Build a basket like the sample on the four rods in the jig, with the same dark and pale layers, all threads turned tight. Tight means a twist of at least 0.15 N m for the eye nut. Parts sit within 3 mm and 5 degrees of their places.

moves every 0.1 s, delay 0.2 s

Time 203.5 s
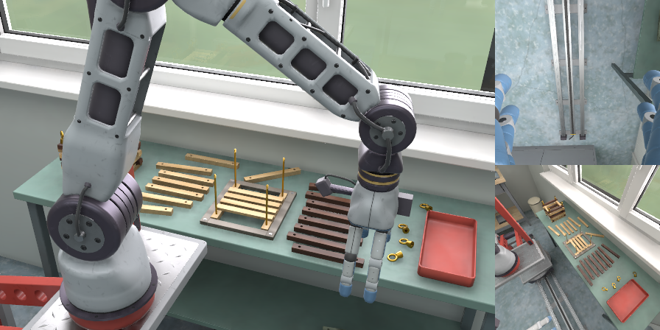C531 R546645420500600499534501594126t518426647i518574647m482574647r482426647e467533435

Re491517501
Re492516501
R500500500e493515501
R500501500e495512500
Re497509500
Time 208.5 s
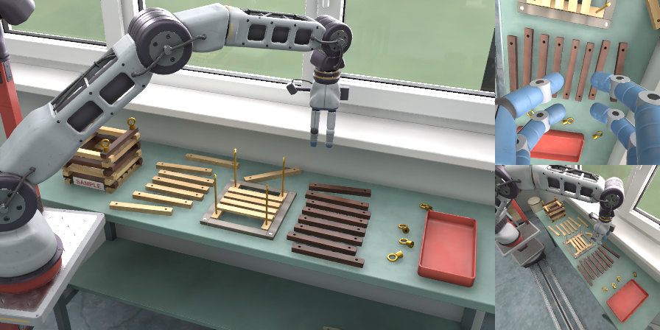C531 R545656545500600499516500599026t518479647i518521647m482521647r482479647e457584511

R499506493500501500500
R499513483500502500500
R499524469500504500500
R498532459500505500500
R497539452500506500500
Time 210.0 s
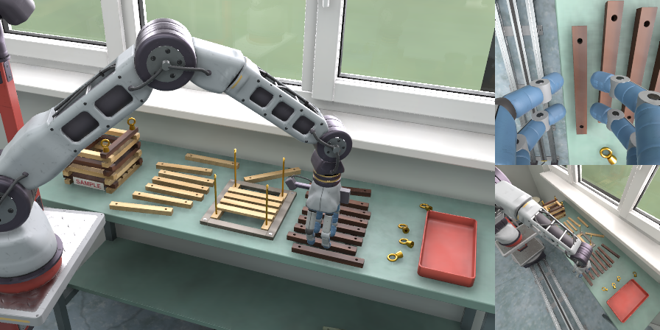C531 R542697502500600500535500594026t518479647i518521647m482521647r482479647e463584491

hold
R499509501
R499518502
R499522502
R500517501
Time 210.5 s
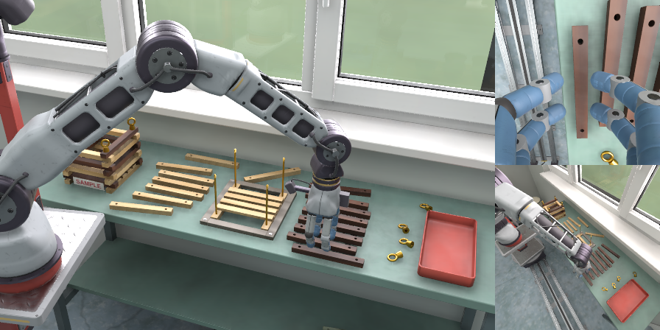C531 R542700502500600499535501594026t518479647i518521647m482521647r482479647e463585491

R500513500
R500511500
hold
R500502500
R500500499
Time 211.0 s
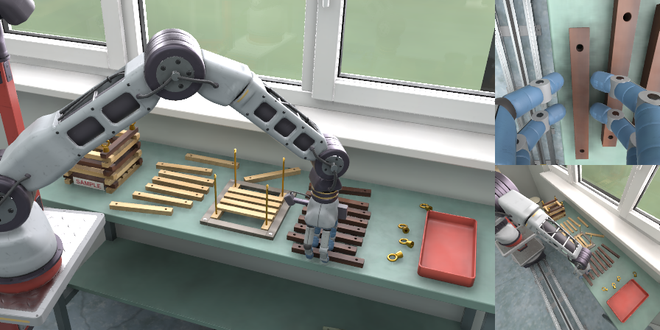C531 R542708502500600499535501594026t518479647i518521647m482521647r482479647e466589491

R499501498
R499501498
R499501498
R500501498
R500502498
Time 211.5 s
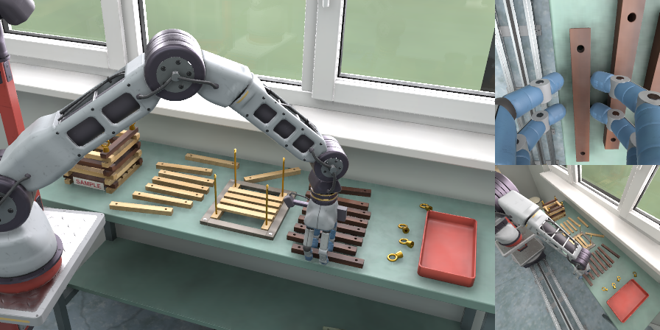C531 R541708502500600500535501594026t518479647i518521647m482521647r482479647e466589491

R500502499
R500502499
hold
R500501500
hold
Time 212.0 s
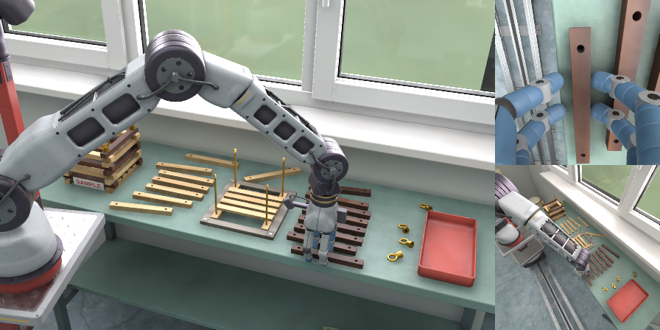C531 R541709501500600500534501594026t518479647i518521647m482521647r482479647e466590491

hold
Rt500504500i500497500m500497500r500503500
Rt500506500i500495500m500495500r500505500
Rt500506500
Ri500495500m500495500r500505500
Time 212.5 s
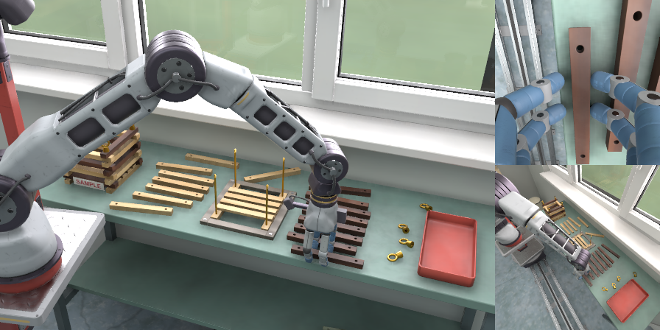C531 R541709501500600500535501594023t518481647i518520647m482520647r482480647e467590491

Rt500504498i500495498m500495498r500505498
Rt500510496i500486495m500486495r500513495
Rt500515493i500479491m500479491r500520491
Ri500480491m500481491
R500499500m500482492
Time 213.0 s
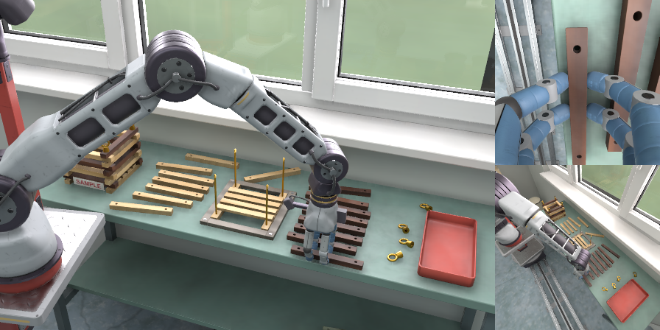C531 R541709501500600500535501594013t518486646i518515646m482515646r482485646e467590491

R500498500i500482492r500518492
R500494500
R500487500
R500473500
R499458500
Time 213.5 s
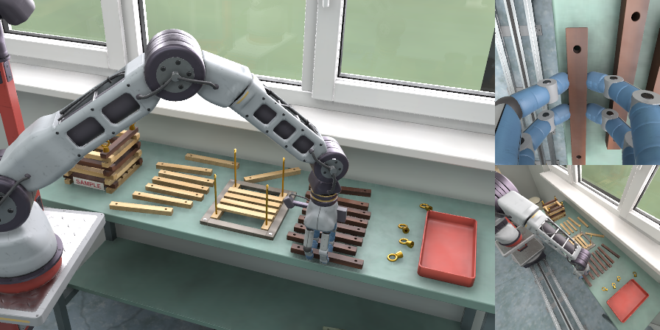C531 R541708501500600500535501594012t518486646i518515646m482514646r482486646e466589491

R494448503
R485445509
R472452517
R459465523
R451479527
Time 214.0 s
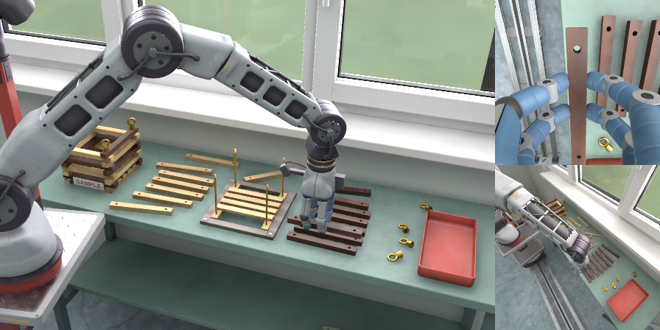C531 R537685503500600500535500594012t518486646i518515646m482514646r482486646e457578491

R447487530
R446491531
R445492531
R446493530
R449493529
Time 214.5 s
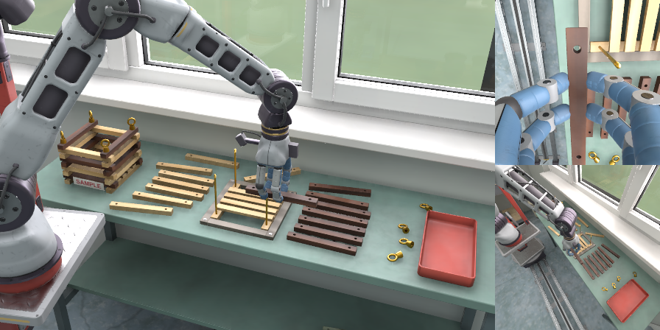C531 R512676518501600499535500594012t518486646i518515646m482514646r482486646e438562495

R457494524
R468495518
R481498511
R492499505
hold
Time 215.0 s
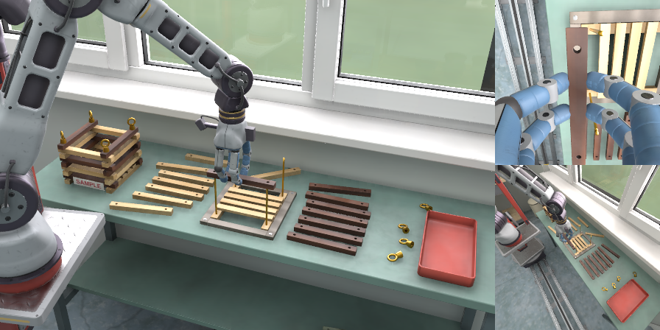C531 R490673530501600499535501594012t518486646i518515646m482514646r482486646e422554498

hold
hold
hold
hold
R501500500
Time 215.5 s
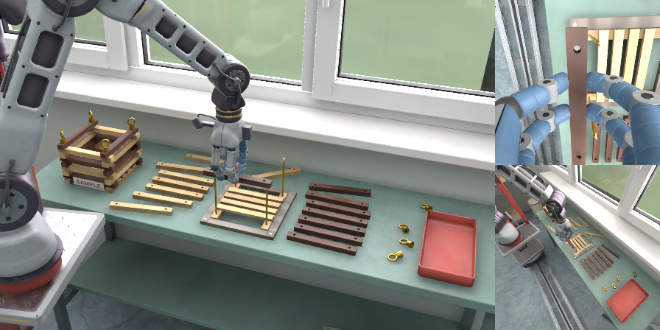C531 R489673530500600499535500594012t518486646i518515646m482514646r482486646e421553498

hold
hold
hold
R502501507501499500500
R504502514
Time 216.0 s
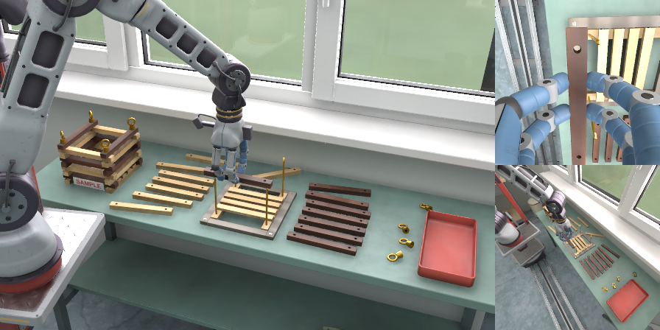C531 R490673530500600499535500594012t518486646i518515646m482514646r482486646e421553499

R505503516500499500500
R503503511
R501504506
R500506501
R500508500
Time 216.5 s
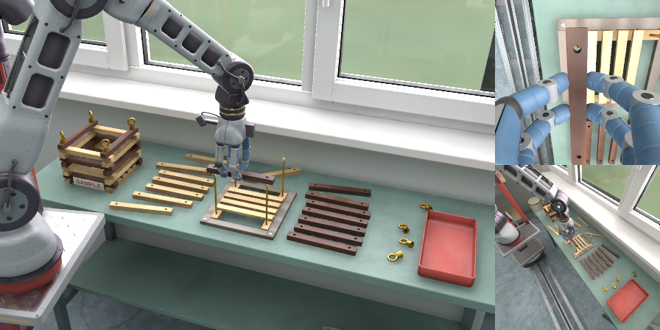C531 R491674536500600500533500594012t518486646i518515646m482514646r482486646e423555501

R500508499
R500506500
hold
hold
hold
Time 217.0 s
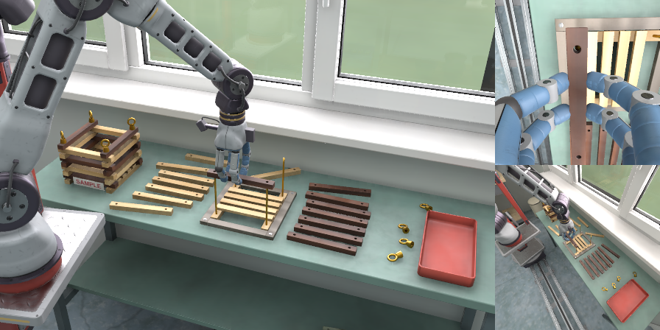C531 R491677536500600500533500594012t518486646i518515646m482514646r482486646e425556502

R500511500
R500523500
R500537500
R500542500
R500546499
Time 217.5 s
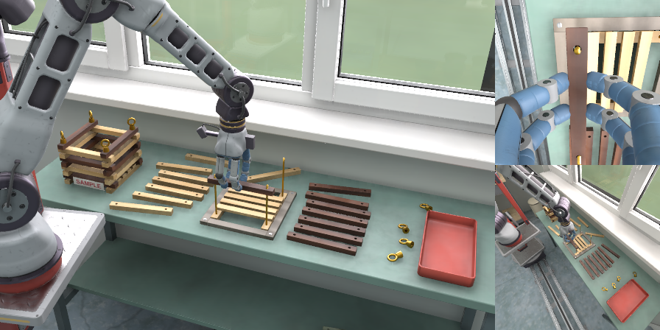C531 R491683536500600500533500594012t518486646i518515646m482514646r482486646e428558503

R500542499500500499500
R500532500
R499521500
R500510500
hold
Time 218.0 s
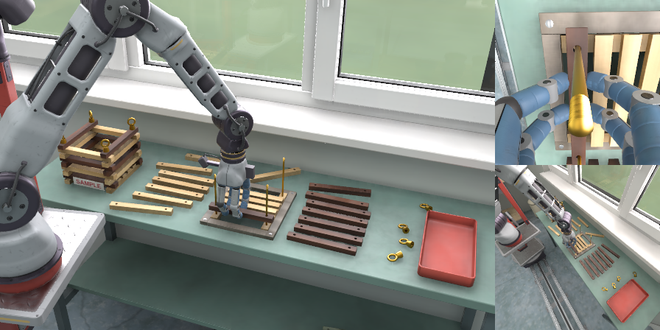C531 R491703536500600500533500594012t518486646i518515646m482514646r482486646e438566509

hold
Rt500510496i500486494m500487495r500514495
Rt500503499i500495499m500495499r500505499
Rt500499500i500501500m500501500r500499500
hold
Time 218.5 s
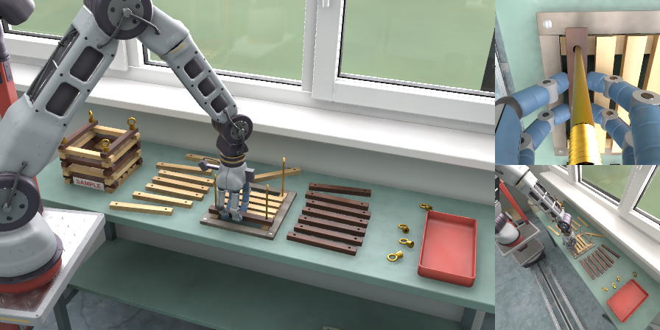C531 R491705536500600500533500594013t518486646i518515646m482514646r482486646e440567510

Ri500501500m500501500
Rt500499500i500501500m500501500r500500499
Rt500497500i500504500m500503500r500497500
Rt500496500i500505500m500505500r500496500
Ri500505500m500505500
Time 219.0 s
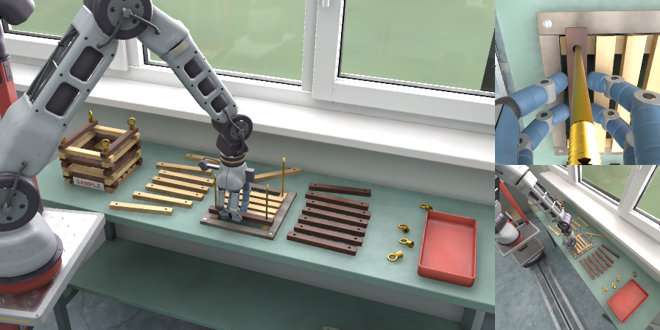C531 R491704536501600500533500594016t518484646i518516646m482516646r482484646e439567510

Rt500499500i500505501m500505501r500499500
R500499500i500505501m500505501
R500490500
R500477500i500504501m500504501
R500458501i500500501m500500501
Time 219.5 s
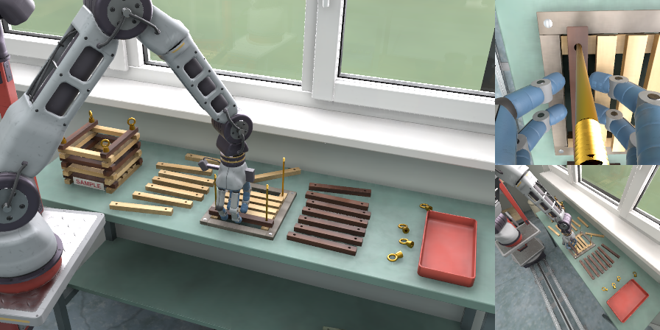C531 R491704536501600500533500594023t518481646i518520645m482520646r482480646e439567510

R502444500t500499500r500499500
R512437495
R525442488
R541459480t500499500r500499501
R554478475500501501500
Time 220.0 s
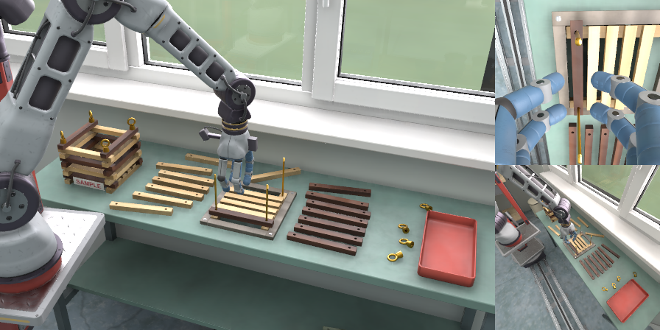C531 R494680535501600500533500594025t518480646i518521647m482521647r482480646e429558503

R561496471
R562507471500501500500
R558522472500501499500
R553535475500502499500
R544546479
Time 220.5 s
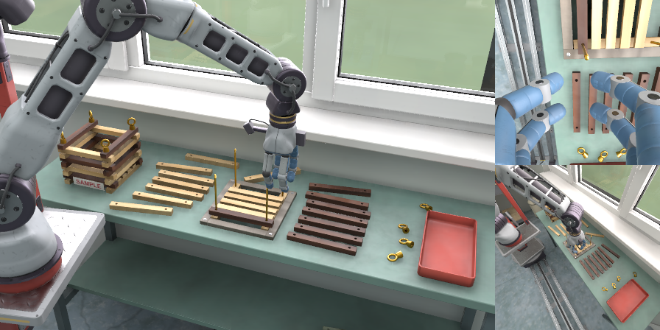C531 R522673521500600500535500594026t518479646i518521647m482521647r482479647e440564498

R535550483
R521545490499501499500
R510534495
R503517500
R500507500
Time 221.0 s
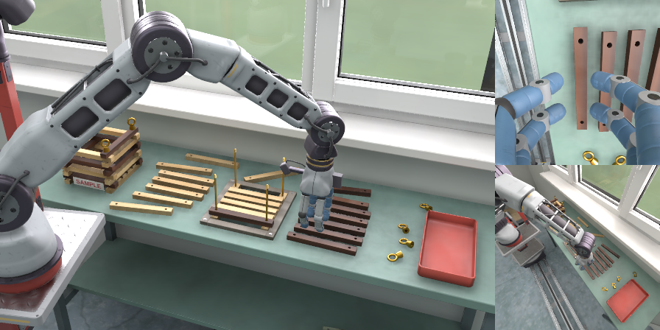C531 R539695513500600500537500593026t518479646i518521647m482521647r482479647e460582496

hold
hold
hold
R500509502
R500518503
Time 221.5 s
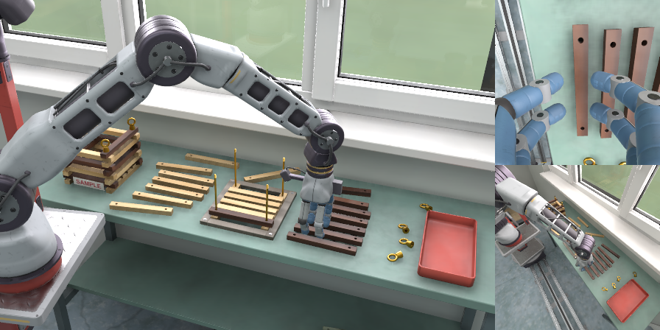C531 R540698513500600500537500593026t518479646i518521647m482521647r482479647e462584496

R499522502
R499518501500499500500
R500514500
R500511499
R499508497
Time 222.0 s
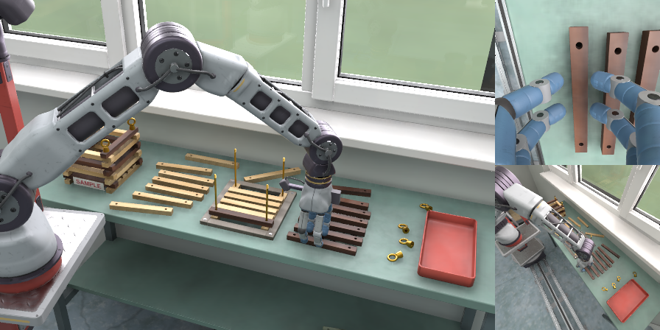C531 R540706514500600500536500593026t518479646i518521647m482521647r482479647e464588497

R499506496
R499504497
hold
hold
Rt500501500i500498500m500498500r500502500
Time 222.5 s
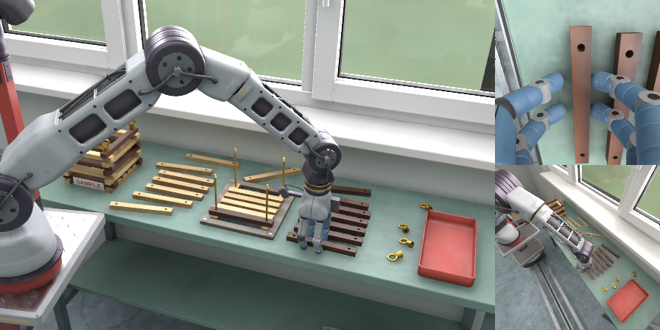C531 R539709512500600500536500593026t518479646i518521647m482521647r482479647e465589497

Rt500505500i500495500m500495500r500506500
Rm500495500
Rt500505500i500495500m500495500r500506500
Rt500503499i500495498m500494498r500506498
Rt500510496i500484494m500484493r500516493
